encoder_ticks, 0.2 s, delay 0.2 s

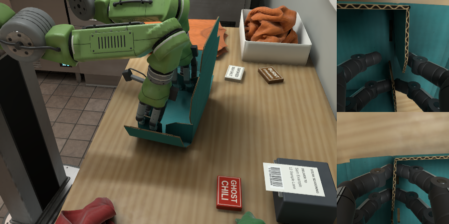R joints -11 -7 67 37 56 -140 -23, 472 -110 50, -21 0 -98, 3 100 0, 0, tips 19 -4 145, 18 9 145, -18 6 146, -18 -6 146. L joints -16 -10 52 62 32 -122 -35, 519 114 43, 15 13 -98, 1 99 14, 26, tips 19 19 148, 18 -22 146, -18 -7 139, -18 7 140. Torso joints 827. Base. Camera 709 -727 613, -22 75 -63, 96 28 0
1922,1968,2816,2466,2689,459,1789,0,19,-4,145,18,9,145,-18,6,146,-18,-6,146,1863,1939,2642,2752,2412,664,1649,26,19,19,148,18,-22,146,-18,-7,139,-18,7,140,827,0,0,2048

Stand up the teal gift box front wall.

1923,1974,2813,2460,2691,457,1789,0,19,20,130,18,-25,123,-18,-30,121,-18,30,121,1863,1942,2640,2748,2412,665,1648,0,19,4,145,18,-1,138,-18,4,134,-18,-6,134,827,0,0,2048
